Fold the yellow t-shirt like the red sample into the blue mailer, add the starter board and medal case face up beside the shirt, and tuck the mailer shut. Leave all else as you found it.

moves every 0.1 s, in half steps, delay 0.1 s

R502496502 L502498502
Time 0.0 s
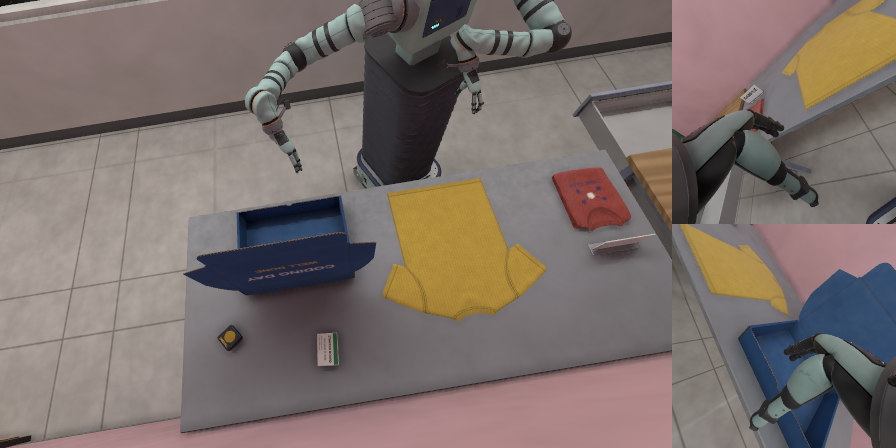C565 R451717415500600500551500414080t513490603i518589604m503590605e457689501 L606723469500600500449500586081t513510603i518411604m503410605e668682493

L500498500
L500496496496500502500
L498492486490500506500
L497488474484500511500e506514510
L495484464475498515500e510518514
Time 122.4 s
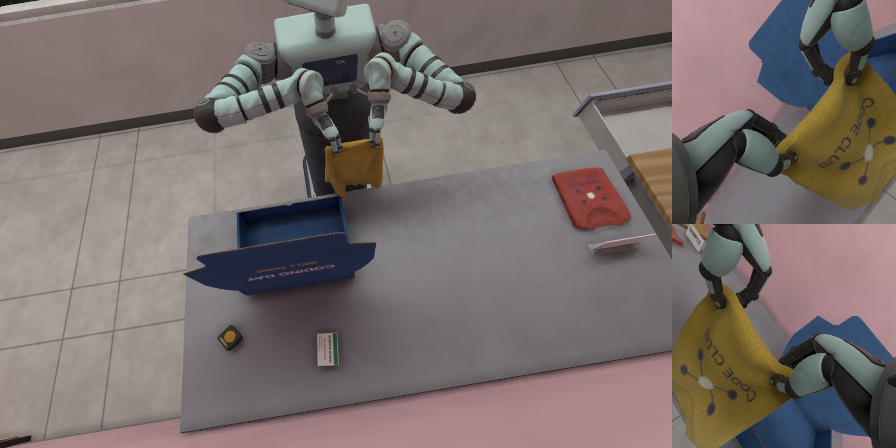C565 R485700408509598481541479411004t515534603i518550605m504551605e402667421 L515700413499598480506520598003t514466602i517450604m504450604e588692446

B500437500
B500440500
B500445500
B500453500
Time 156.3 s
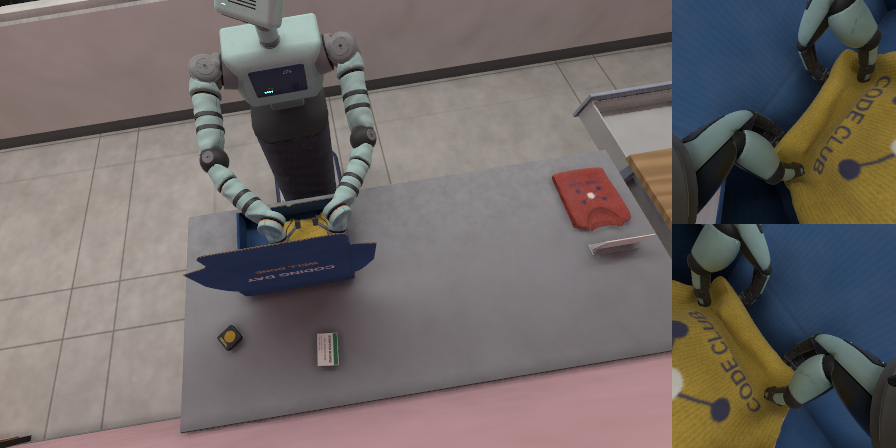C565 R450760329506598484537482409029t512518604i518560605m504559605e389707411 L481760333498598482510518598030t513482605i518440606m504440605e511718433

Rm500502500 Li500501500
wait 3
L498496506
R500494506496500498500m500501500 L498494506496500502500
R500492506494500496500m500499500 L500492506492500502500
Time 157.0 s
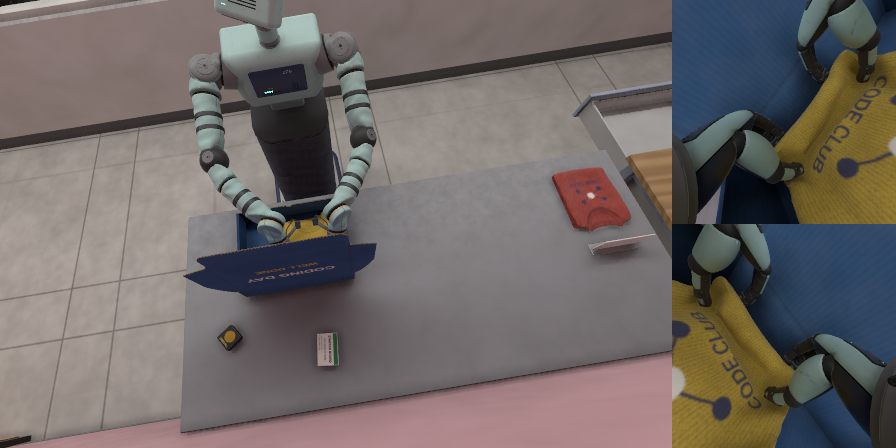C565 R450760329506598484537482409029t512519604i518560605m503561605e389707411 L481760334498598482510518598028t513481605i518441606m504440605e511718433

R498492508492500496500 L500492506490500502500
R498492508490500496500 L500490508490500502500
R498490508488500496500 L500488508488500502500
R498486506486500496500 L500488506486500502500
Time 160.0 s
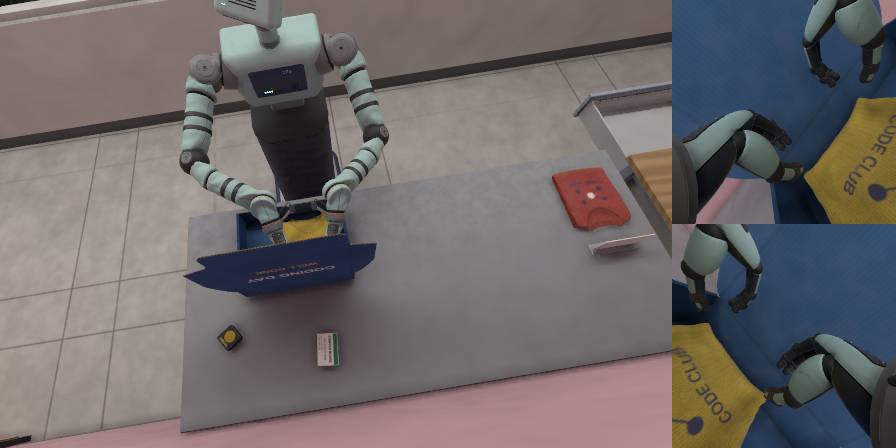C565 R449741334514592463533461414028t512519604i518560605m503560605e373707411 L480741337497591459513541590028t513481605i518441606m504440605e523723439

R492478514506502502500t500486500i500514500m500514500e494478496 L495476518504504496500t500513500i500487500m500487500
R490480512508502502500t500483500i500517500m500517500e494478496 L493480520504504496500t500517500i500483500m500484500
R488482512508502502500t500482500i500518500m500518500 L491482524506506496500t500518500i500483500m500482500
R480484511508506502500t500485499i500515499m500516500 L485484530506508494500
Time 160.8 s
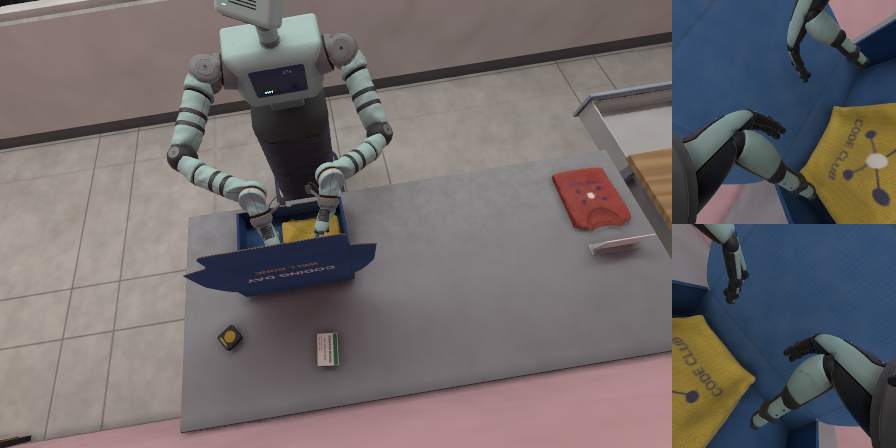C565 R439734338508596474529473408080t512490604i518588605m503589605e366700411 L474734349502594466526532591076t513505605i518417605m504416606e526721439

R436488506510508502500 L448488558508512490500
R434488504508506502500 L444488560508512490500
R434490504510506502500 L442490562508512490500
R438490504510508502500 L440492562508512490500
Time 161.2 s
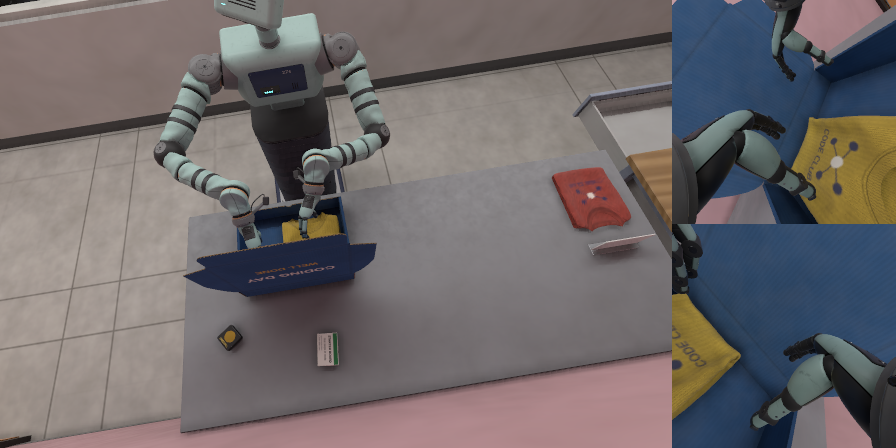C565 R425732338506598480524479405080t512490603i518588605m503589605e357697413 L463732362507596471536525590077t513505605i518416605m504416606e523722439

R440492504510508502500e472482509 L440494560506510490500
R446494504508506502500 L440494558506510490500
R452496504508506502500 L440496556506512490500
R456498505508506502500 L440498554504510490500
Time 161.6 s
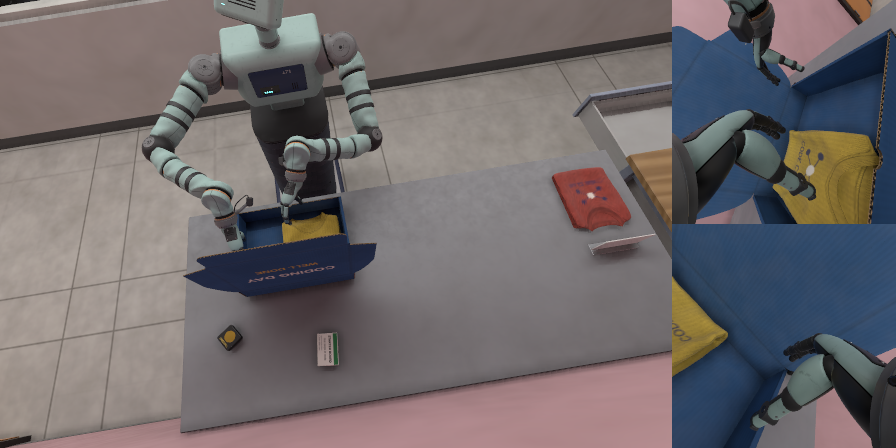C565 R412731339503599486519486403080t512490603i518588605m503589605e349694416 L449732374512596475545517588077t513505605i518416605m504416606e517722437

R458498505506504502500 L436500554502510490500e456494489
R460498505506504502500 L432500556502510490500
R460498505506504502500 L428502556502510490500
R460500505506504500500 L422504555502510490500e449468478
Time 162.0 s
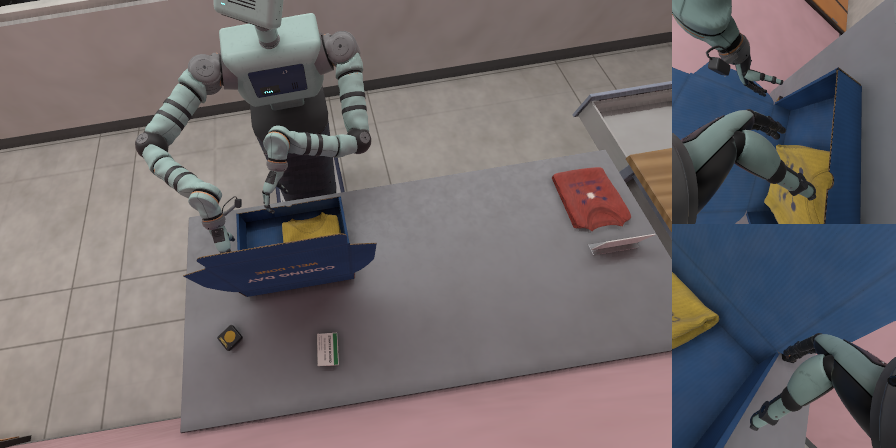C565 R402732339502600491516491402080t512490603i518588605m503589605e344693418 L435732386517595476553512584077t513505605i518416605m504416606e507722434

R464502505506504500500 L420504553502512488500e453442470
R464504503506506502500 L420506553504510488500e439454480
R466506503506506502500 L418506553504510490500
R468506503506504502500 L420508551502510492500
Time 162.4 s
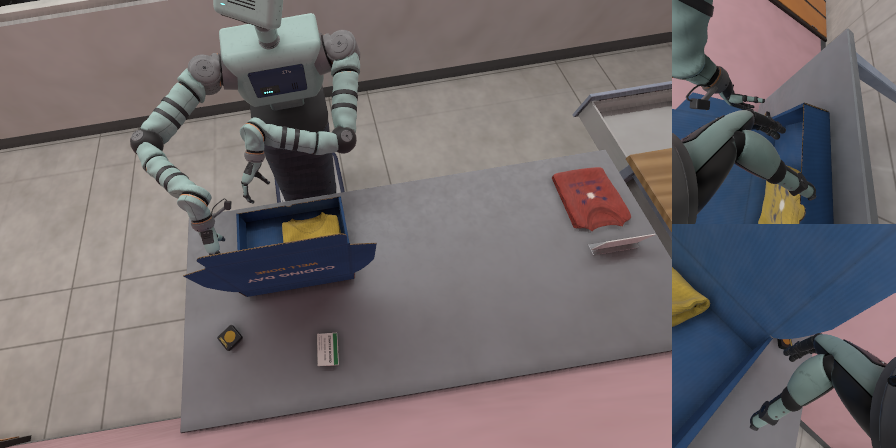C565 R393733340501600496512496401080t512490603i518588605m503589605e340692420 L417734397524594476560505580077t513505605i518416605m504416606e494714430

R474502503506504500500 L428506546502510492500
R482502503 L445504536502508494500e448478504
R488502504502502502500 L461504527e466468499
L481500515500502500500e484478497
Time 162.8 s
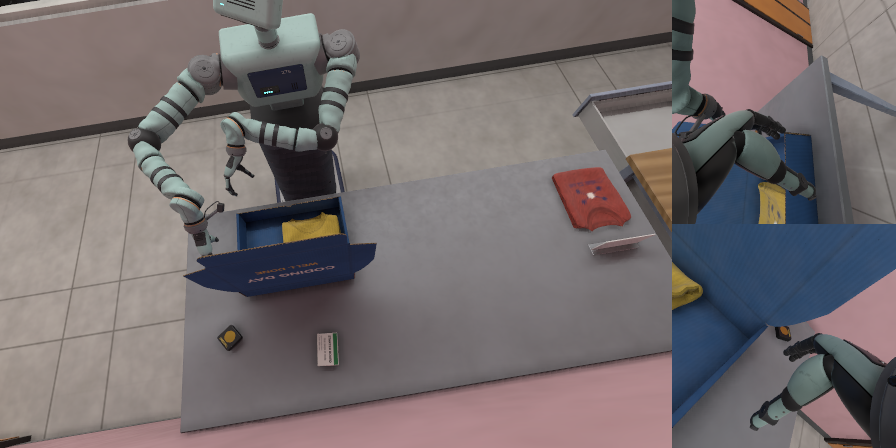C565 R388735340500600499510499400080t512490603i518588605m503589605e338692422 L402736405528593476565500576077t513505605i518416605m504416606e479710431

hold
R502496502
L502496502
hold
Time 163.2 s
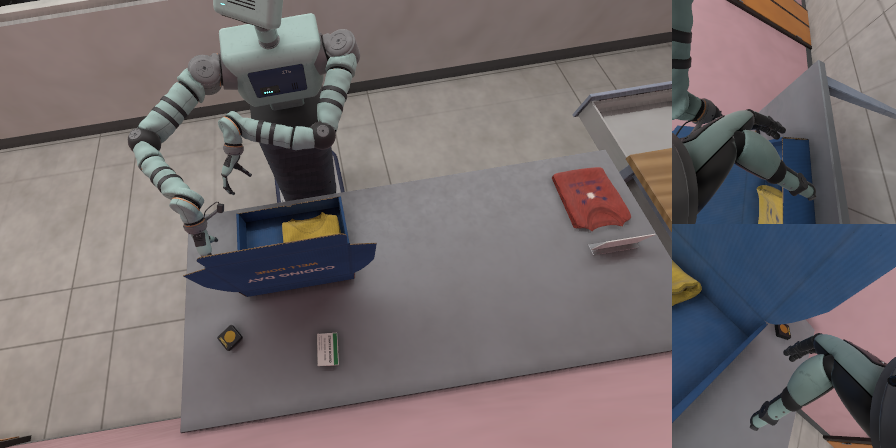C565 R387735340500600500509500400080t512490603i518588605m503589605e338692422 L401737406528593476565500576077t513505605i518416605m504416606e477707431

hold
hold
R504496502
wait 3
Re504518500
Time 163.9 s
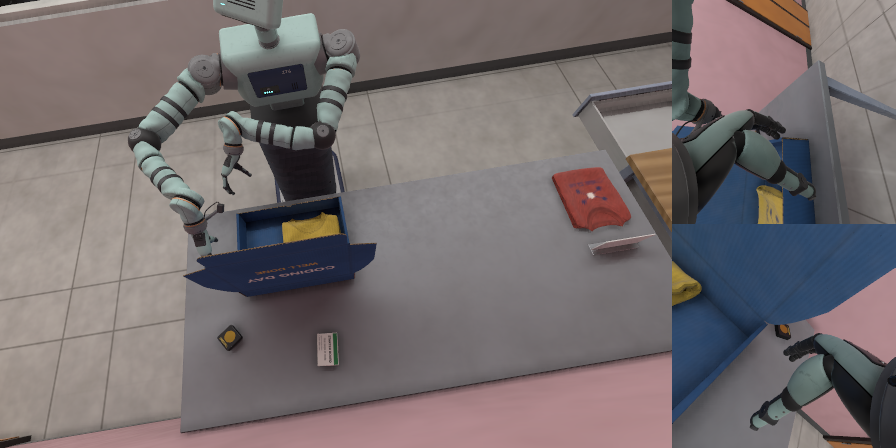C565 R387735340500600500509500400080t512490603i518588605m503589605e338692422 L401737406528593476565500576077t513505605i518416605m504416606e477708431

Re510544500
Re516566501
R502496502500500500500e524574501
Re532576501
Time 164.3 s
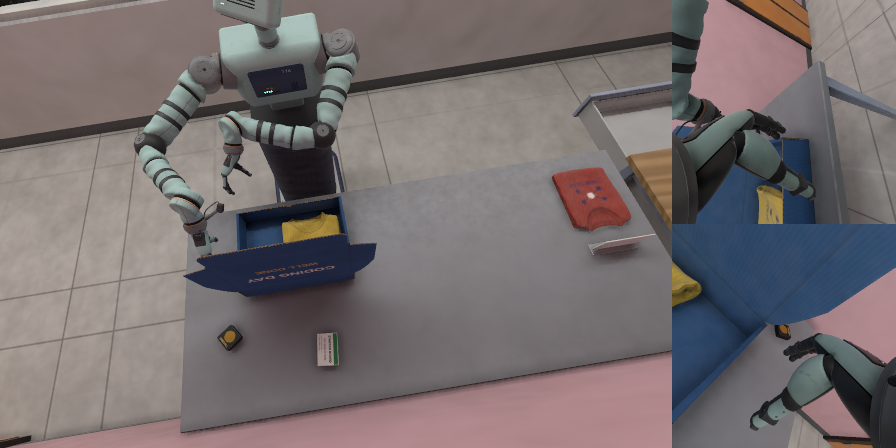C565 R387735340500600500510500400080t512490603i518588605m503589605e340700422 L401737406528593476565500576077t513505605i518416605m504416606e477707431

Re542574501 L504496502
Re550574502
Re560568500
Re568562500
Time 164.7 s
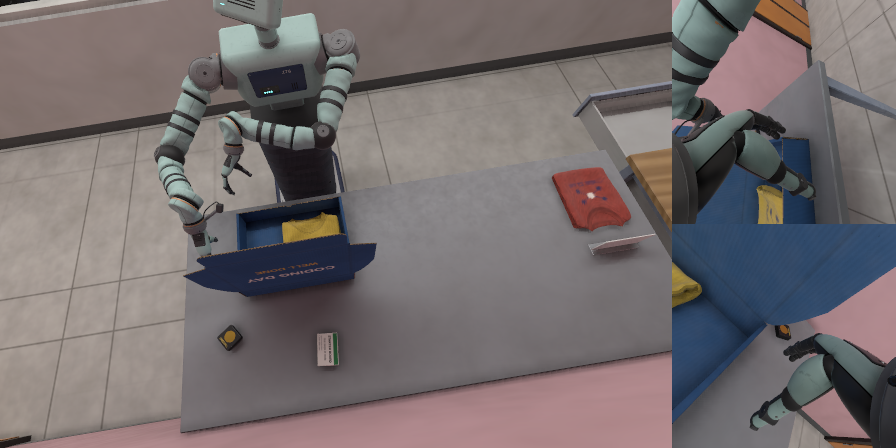C565 R387735340501600500510500400080t512490603i518588605m503589605e348716422 L401737406528593476565500576077t513505605i518416605m504416606e477708431

Re576554501
Re570542500
hold
R504496502
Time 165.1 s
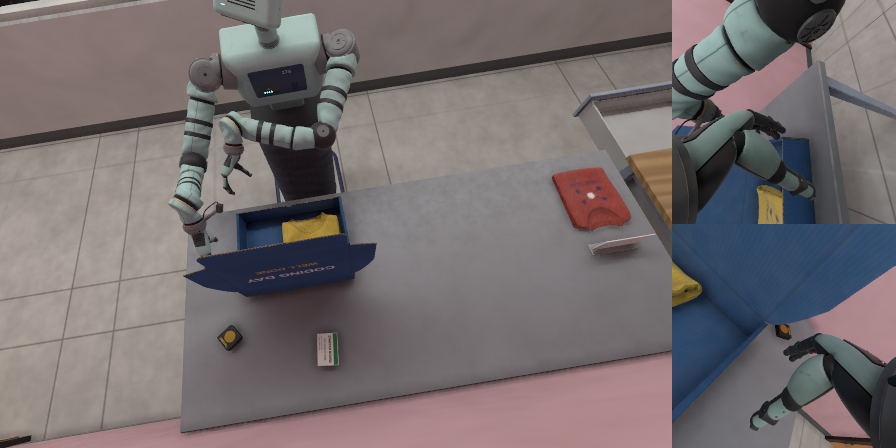C565 R387735340501600500509500400080t512490603i518588605m503589605e362728423 L401737406528593476565500576077t513505605i518416605m504416606e477708431

hold
hold
hold
B500497500
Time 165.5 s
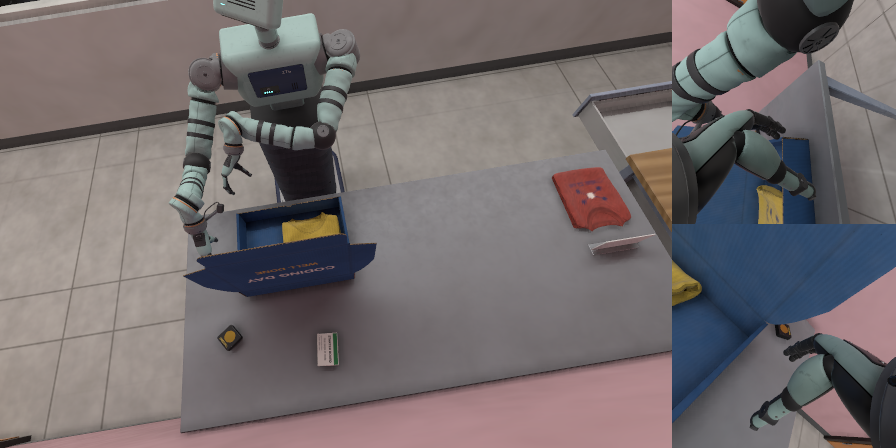C565 R387735340500600500509500400080t512490603i518588605m503589605e363728423 L401737406528593476565500576077t513505605i518416605m504416606e477708431

B500491500
L498498502 B501483500
B501474500
B501466500
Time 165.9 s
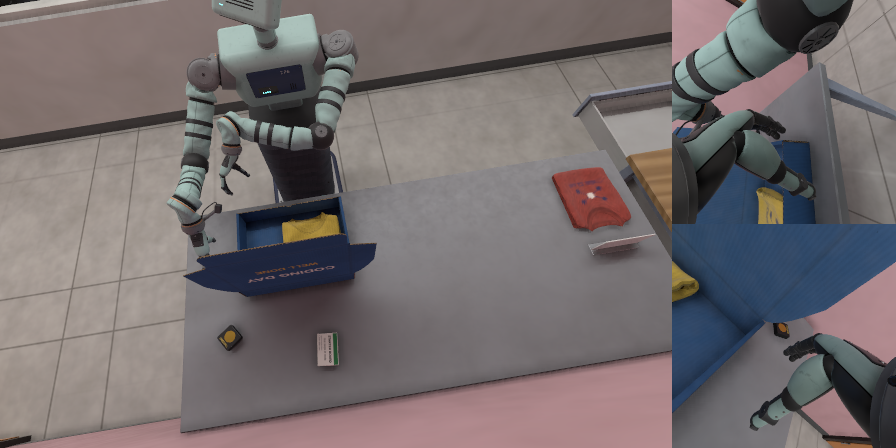C565 R385735339499600500509500400080t512490603i518588605m503589605e359728422 L398736406528593476565500576077t513505605i518416605m504416606e473708430

B502459501
B502452501
B502446500
B503440500
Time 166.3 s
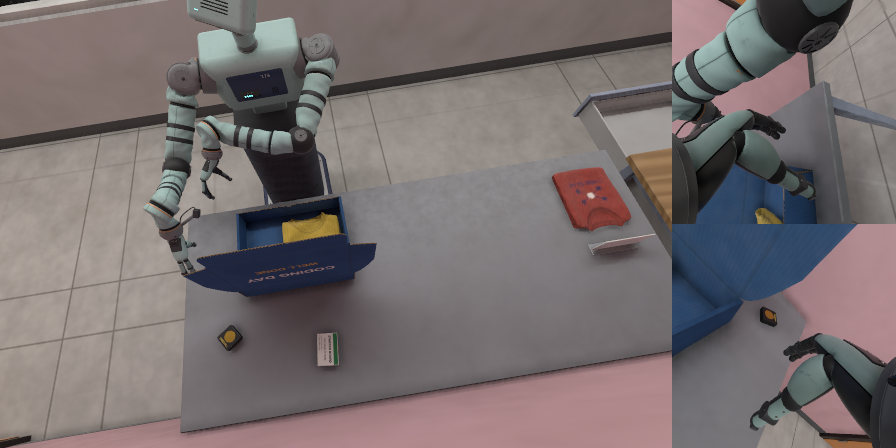C565 R367735336500600500510500400080t512490603i518588605m503589605e342728419 L380737402528593476565500576077t513505605i518416605m504416606e456708427

B503436501
B503433501
B503431500
B503430500
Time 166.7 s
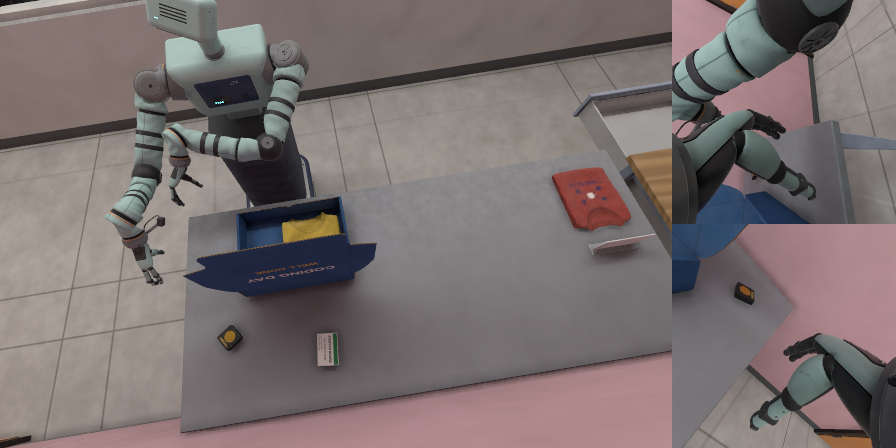C565 R340735330500600500510500400080t512490603i518588605m503589605e315728414 L353737397528593476565500576077t513505605i518416605m504416606e429708422

R502496504 B503431501
B503432501
B502434500
B502438500
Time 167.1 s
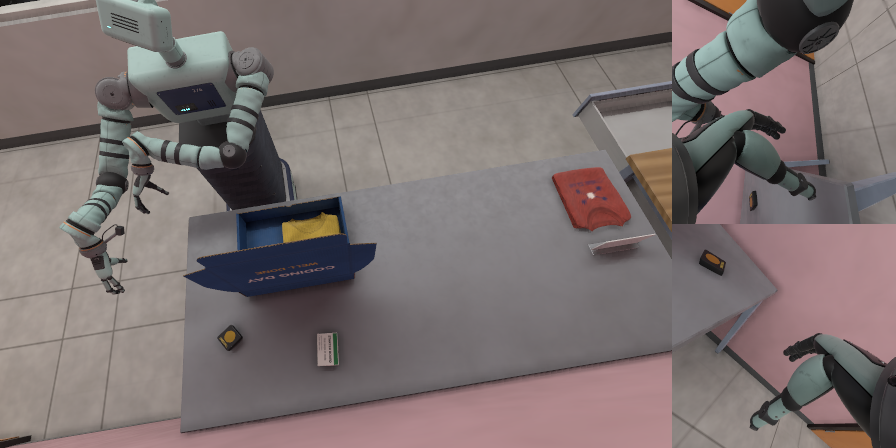C565 R310735325500600500510500400080t512490603i518588605m503589605e286728408 L323737391528593476565500576077t513505605i518416605m504416606e400708416

B503443501
B503448501
B502454500
B501461500
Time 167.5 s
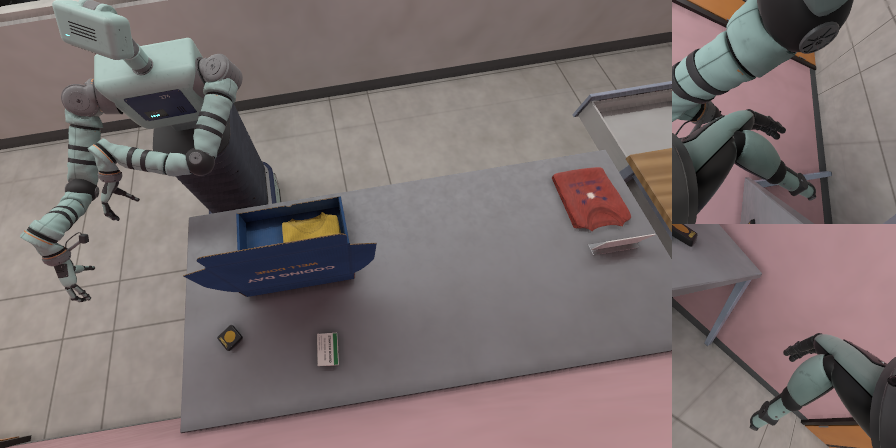C565 R285735320500600500510500401080t512490603i518588605m503589605e261728403 L298737386528593476565500576077t513505605i518416605m504416606e375708411

B501469500
B501478500
B501486500
hold
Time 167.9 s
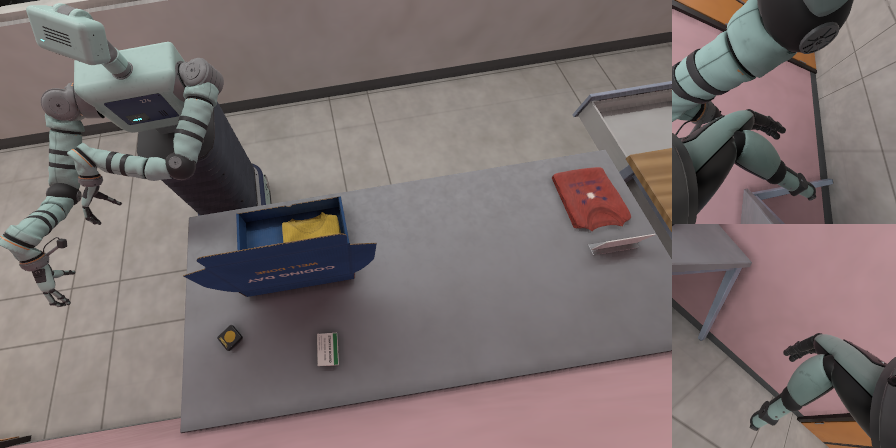C565 R271735317500600500510500401080t512490603i518588605m503589605e247728400 L284737384528593476565500576077t513505605i518416605m504416606e361708409

B501496504
B503492510
B505487517
B507481524
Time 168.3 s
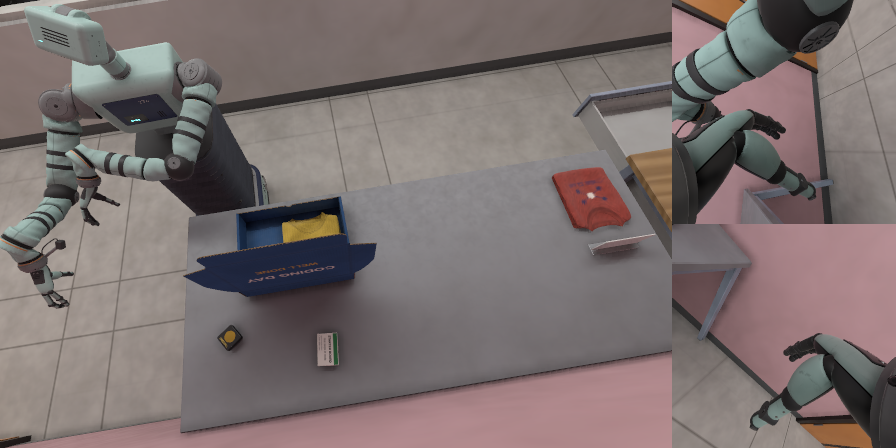C565 R272735316499600500512500401080t512490603i518588605m503589605e245728398 L284736382528593476564501577077t513505605i518416605m504416606e359708408

B510475531
B512470537
B514465543
B517460550
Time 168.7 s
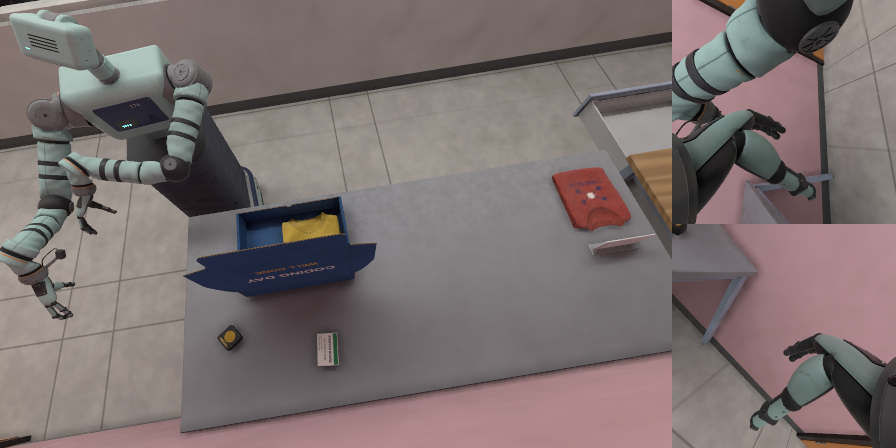C565 R277735306500600500520500402080t512490603i518588605m503589605e244728386 L283737374531593479557500582077t513505605i518416605m504416606e356708406

B519456555
B520452560
B522448565
B524445569
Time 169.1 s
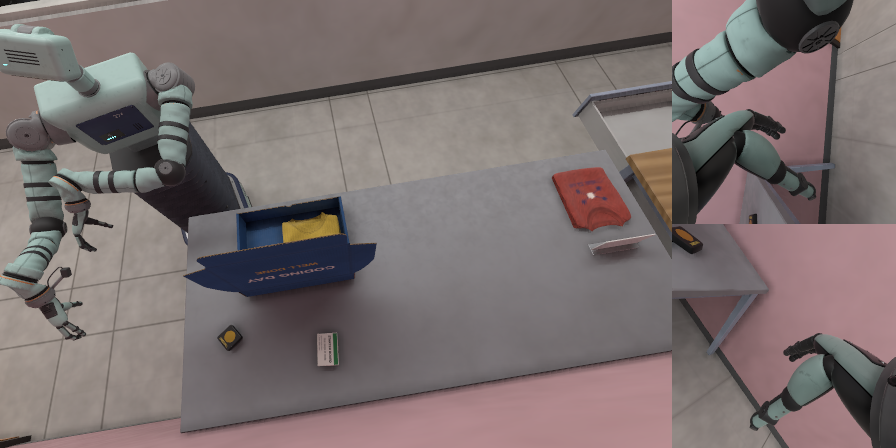C565 R291735291500600500536500407080t512490603i518588605m503589605e245728364 L286737358534593484542500591077t513505605i518416605m504416606e352708403

B526442573
B527439576
B528437579
B529436581
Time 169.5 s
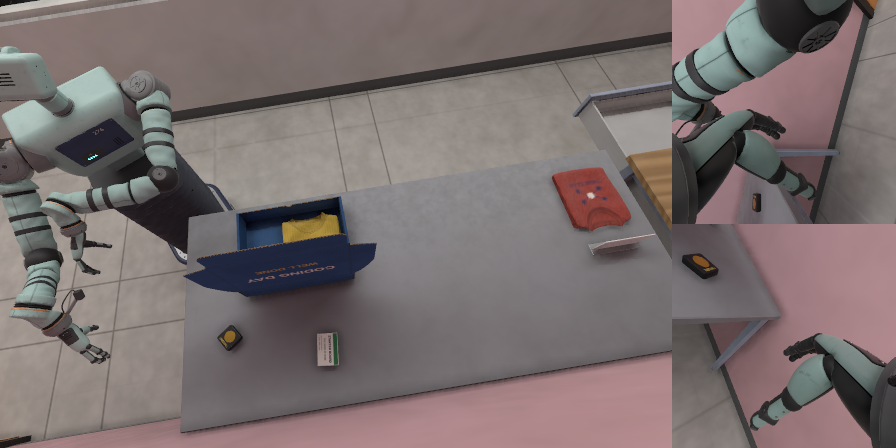C565 R313735274500600500556500417080t512490603i518588605m503589605e252728335 L293737338536593492521500598077t513505605i518416605m504416606e348708396

B529435582
B530434583
B530433584
B530434583
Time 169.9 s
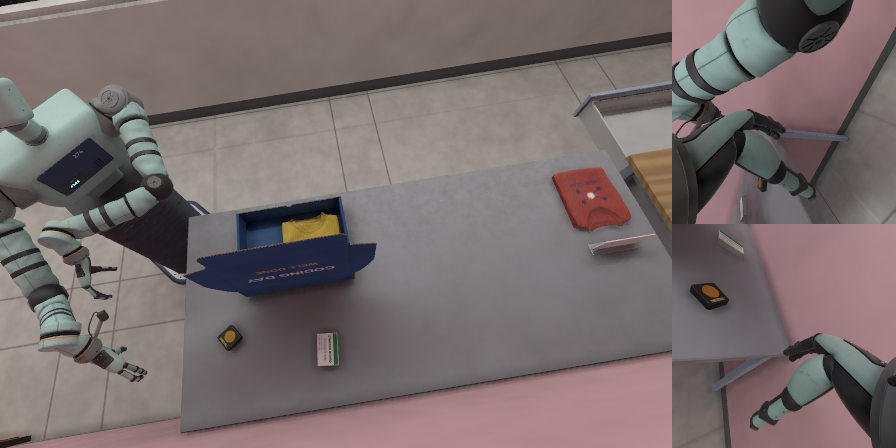C565 R341735261500600500575500434080t512490603i518588605m503589605e267728305 L306737318537593501496500600077t513505605i518416605m504416606e345708388

B530435582
B529436580
B528437579
B527439576
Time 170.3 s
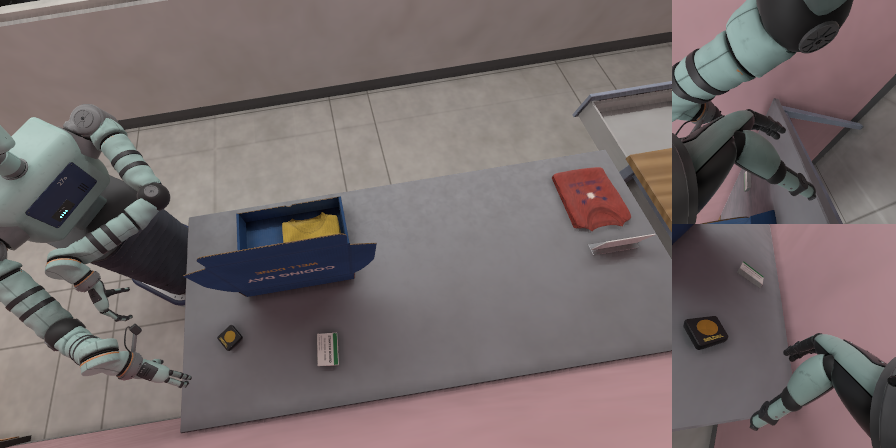C565 R372735255500600500589500454080t512490603i518588605m503589605e290728279 L323737302536593511471500596077t513505605i518416605m504416606e344708380

B525442572
B524446568
B522449565
B520452560
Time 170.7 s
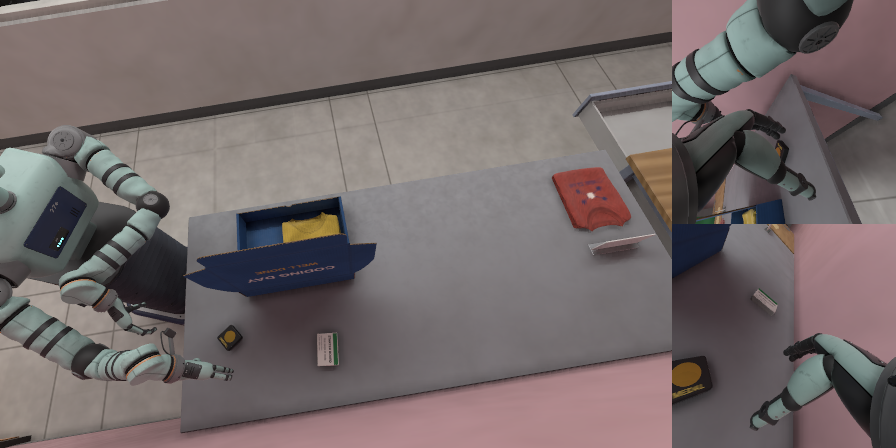C565 R400735256500600500597500475080t512490603i518588605m503589605e314728262 L342737291532593518451500587077t513505605i518416605m504416606e345708372

B519456554
B517461549
B514466543
B511470536
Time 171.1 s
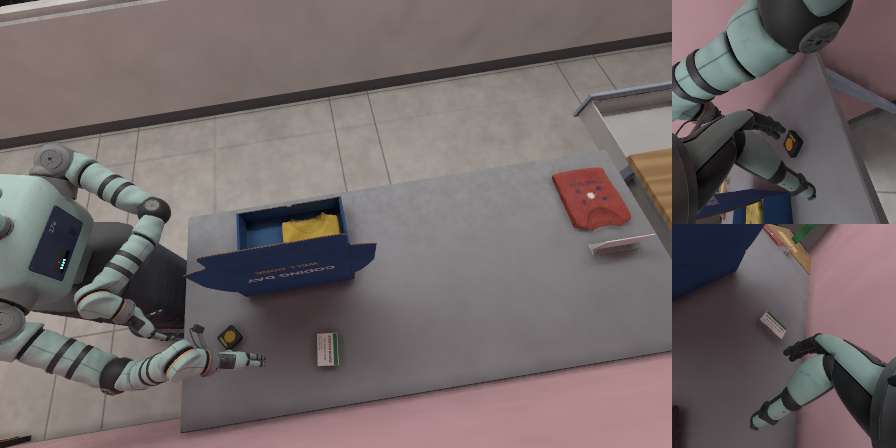C565 R421735262500600500600500492080t512490603i518588605m503589605e335728253 L358737287529593524437500577077t513505605i518416605m504416606e347708367

B509475530
B508481523
B506487516
B503493509
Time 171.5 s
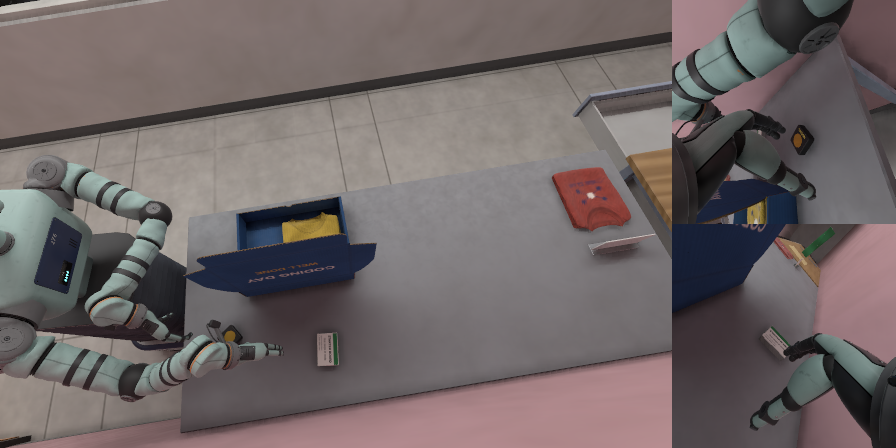C565 R432735267500600500600500502080t512490603i518588605m503589605e347728249 L366737285526593526429500571077t513505605i518416605m504416606e348708364

hold
hold
hold
hold
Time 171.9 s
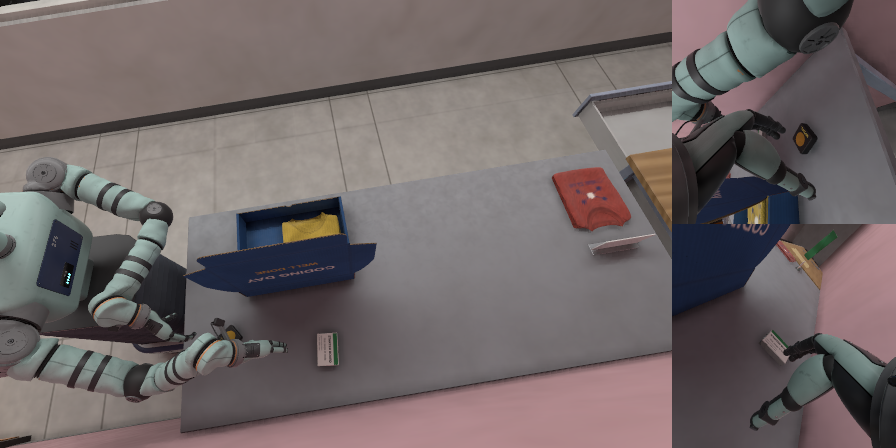C565 R434735268500600500600500503080t512490603i518588605m503589605e349728249 L368737285526593526428500570077t513505605i518416605m504416606e349708363

hold
hold
hold
hold
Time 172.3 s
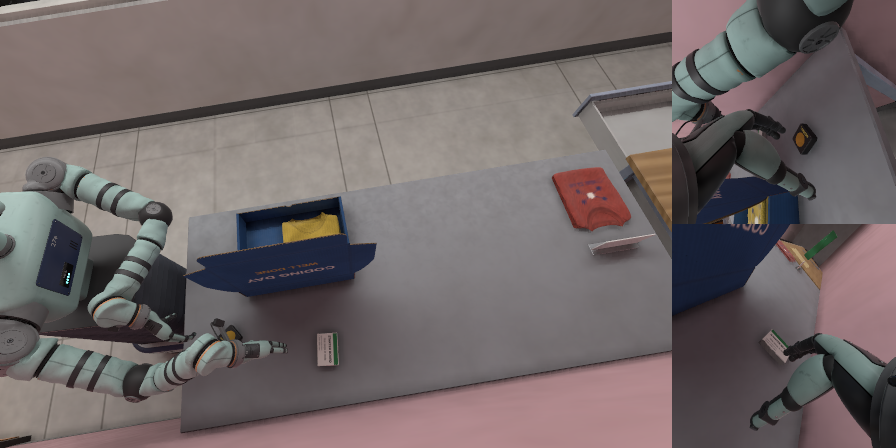C565 R434735268500600500600500503080t512490603i518588605m503589605e349728249 L368737285526593527428500570077t513505605i518416605m504416606e348708363

B502500500
B512499500
B527499500
B539499500
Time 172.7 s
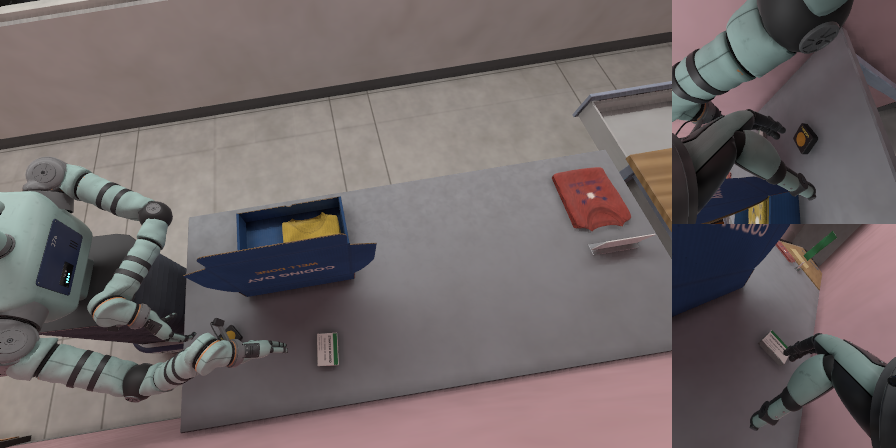C565 R435734268501600500600499503080t512490603i518588605m503589605e351728249 L369736285527593526428501570077t513505605i518416605m504416606e351708363

B544498500
B543498500
B536499500
B523499499
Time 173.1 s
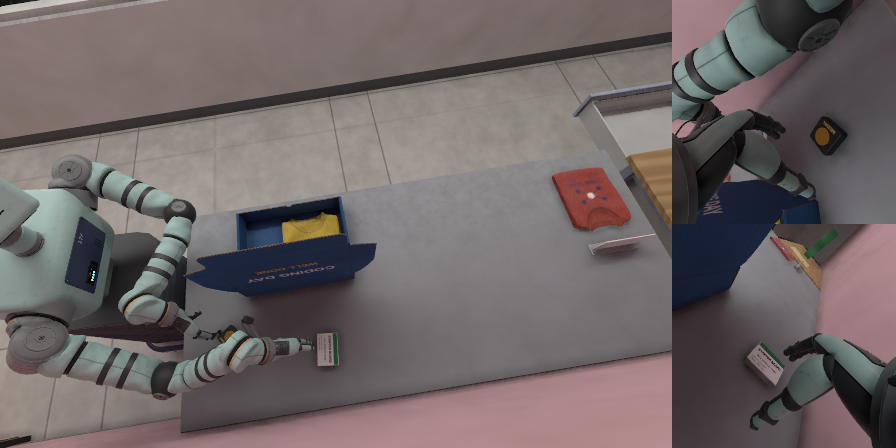C565 R455737269499600500600501503080t512490603i518588605m503589605e369728250 L390738286525593527428500570077t513505605i518416605m504416606e368708364

hold
hold
hold
hold
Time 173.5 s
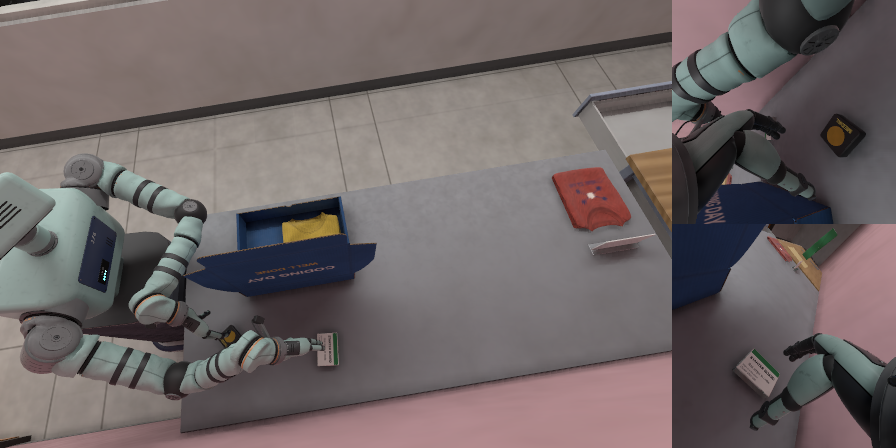C565 R459735268500600500600500503080t512490603i518588605m503589605e375728249 L393736286526593526429500570077t513505605i518416605m504416606e374708364

hold
hold
hold
hold
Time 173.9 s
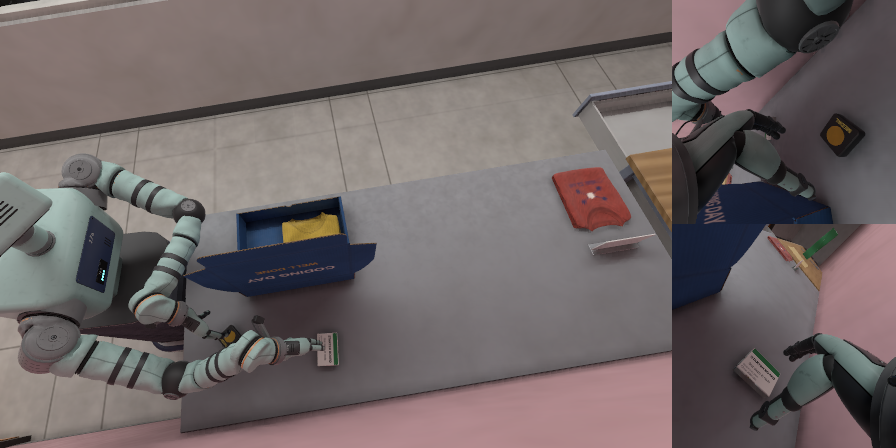C565 R460736269500600500600500503080t512490603i518588605m503589605e375728250 L394737286526593526428500570077t513505605i518416605m504416606e374708364

hold
hold
R506502502t500501500m500499500 L500502498
R512506500 L498508494e502488496
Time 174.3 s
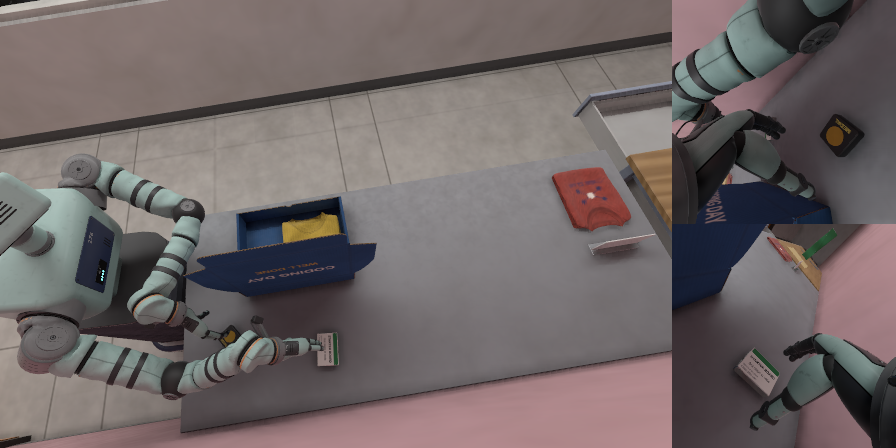C565 R459735269500600500600500503080t512490603i518588605m503589605e375728250 L394737286526593526429500570077t513505605i518416605m504416606e374708364

R518510501 L496514488e504476494
R524516501 L496518486500502500500e504474490
R526522501 L497522484e502476488
R526524499 L499526484e500480486
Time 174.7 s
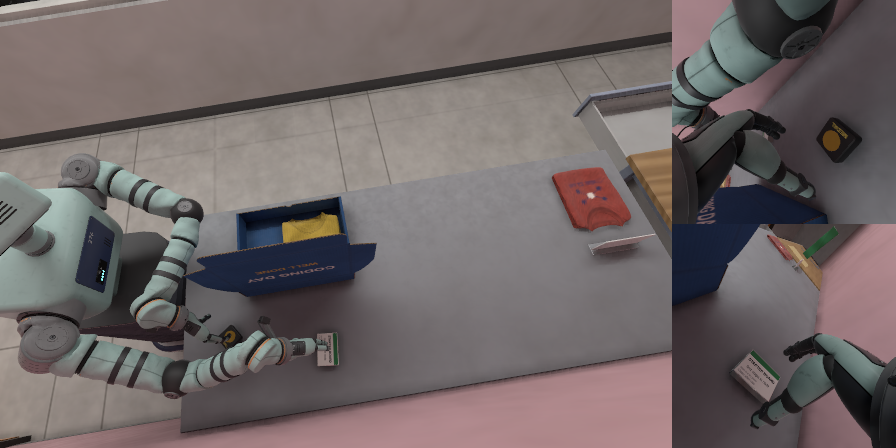C565 R464738268500600500600500503080t512491603i518588605m503588605e376726251 L394740283526593527429500570077t513505605i518416605m504416606e375704362

R524526499 L498528486500502500500e498480486
R522528499 L496528488e498482488
R518528501 L496528492e498482488
R514530500 L498530494e496484488
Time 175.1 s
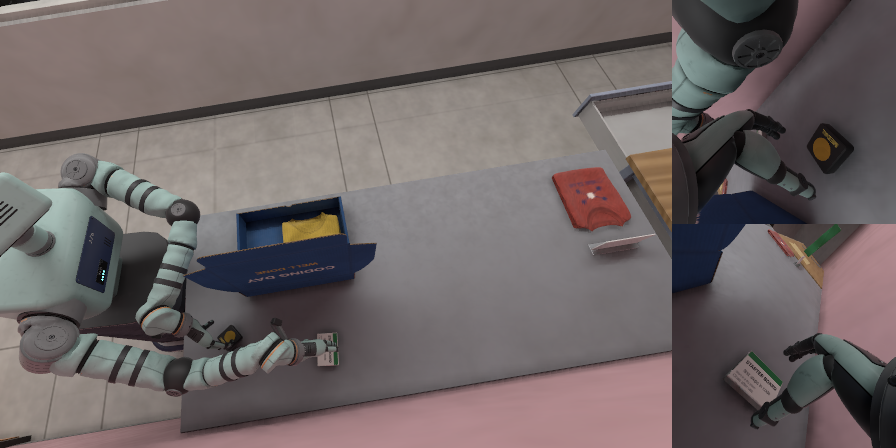C565 R470745268499600500600501503080t512491603i518588605m503588605e378724252 L394747280526593527430500571077t513505605i518416605m504416606e374699359

R512534500 L498530494e496486488
R510536500 L496530496e496490488
R508536500 L498532498e494504492
R504534500 L498530500e494514496
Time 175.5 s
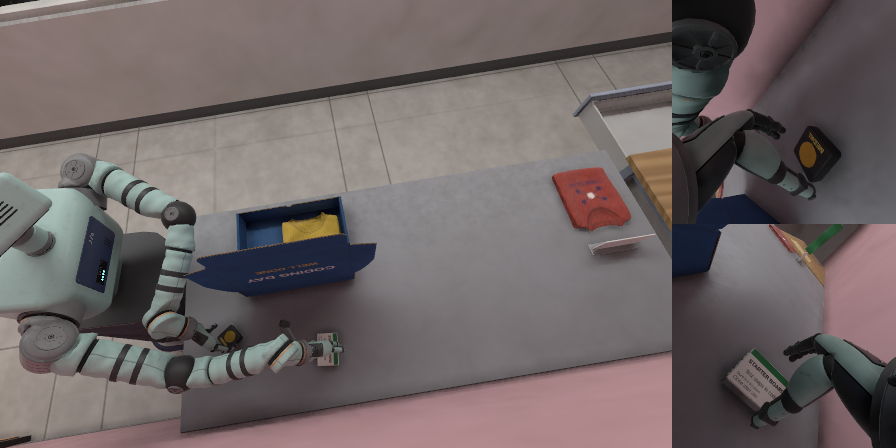C565 R473754268500600500600500503080t512491603i518588605m503588605e379724254 L393755278526593527430500571077t513505605i518416605m504416606e374696356

R498534502 L496530502
R496530502 L496526502
R498522500 L498518502
R496514502 L498512502
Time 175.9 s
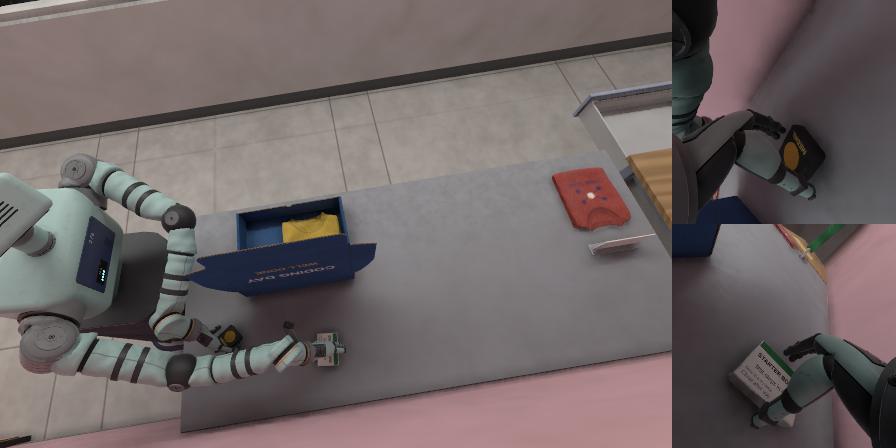C565 R474762268500600500600500503080t512491603i518588605m503588605e378725255 L393762278526593527430500571077t513505605i518416605m504416606e372699355

R496504502 L498506502
hold
R498496502
hold
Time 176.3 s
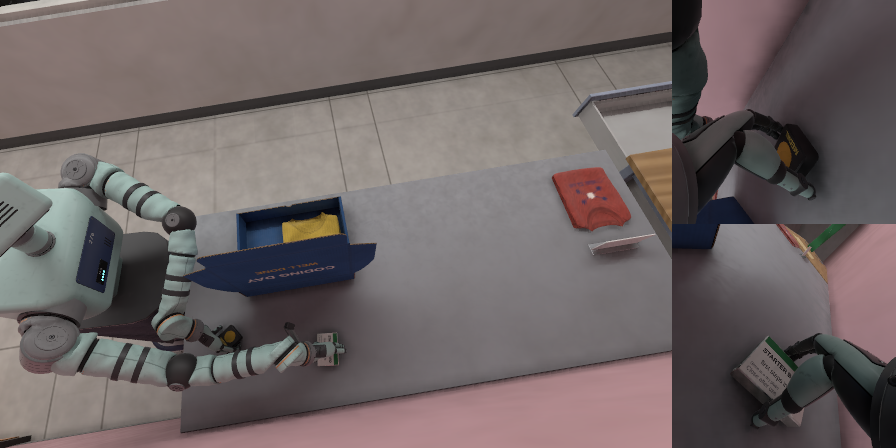C565 R474764267500600500600500503080t512491603i518588605m503588605e378726255 L394764278526593527430500571077t513505605i518416605m504416606e372701354

Rt500507501i500497501m500498500 L498496502t500499500i500503500m500502500
Rt500509501i500495501m500495500 Lt500496500i500505500m500504500
Li500505500m500504500
Rt500506500i500496500m500495500 Li500505500m500504500
Rt500506500i500497500m500495500 Lt500497500i500505500m500505500
